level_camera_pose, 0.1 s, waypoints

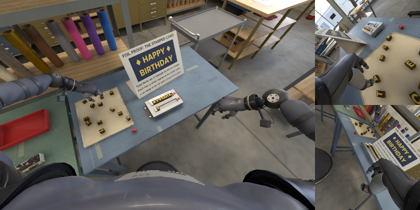R 311 543 272, -5 100 1, -93 -5 37, 21, tips 15 22 125, 15 72 126, 7 43 74, -10 40 66, -21 39 59. L -364 598 410, 5 100 2, -94 5 -33, 21, tips 15 -22 125, 15 -72 125, 6 -44 74, -10 -40 66, -22 -39 60. Base. Camera 676, 0 85 52, 100 0 0
R578636318495600501407495537021t500500500i500500500m500500500r500500500l500500500 L409649353505600502406505467021t500500500i500500500m500500500r500500500l500500500 B500500500

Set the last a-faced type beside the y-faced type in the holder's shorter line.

R578636318495600502408495538021r500500499 L407654353505600502405505470022i500501499l501500500
